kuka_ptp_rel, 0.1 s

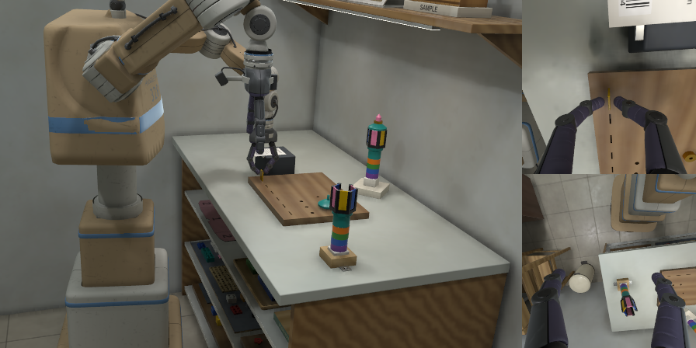R joints 135 40 -106 124 -83 35 81, 313 -265 354, 0 0 -100, 0 100 0, 126, tips 0 -74 146, 0 74 147. L joints 90 35 -125 72 -55 9 -41, 443 362 57, 0 0 -100, 99 15 0, 12, tips 0 15 145, 0 -14 146. Torso joints 536. Base. Camera 121 -1458 701, 16 93 -34, 99 -16 5

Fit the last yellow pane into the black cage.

L: GRIP(6.8)
L: SET_thumb({thumb_x 0.0, thumb_y -4.1, thumb_z 0.0})
L: SET_index({index_x 0.0, index_y 5.1, index_z 0.0})
